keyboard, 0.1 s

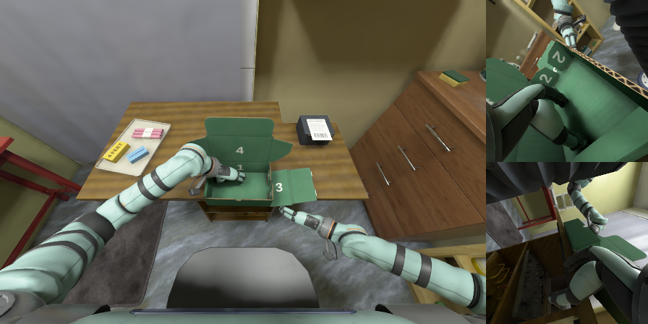R 166 591 164, -29 76 58, -86 -47 18, 53, tips 13 6 105, 18 72 106, 5 72 105. L -45 543 260, 0 99 14, -100 1 -6, 65, tips 11 0 104, 17 -78 105, 4 -78 105. Base. Head 0 48. Camera 1318, 0 84 54, 100 0 0

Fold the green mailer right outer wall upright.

R> a6 r12 w1 k2 q2 j2 L> s1 x1
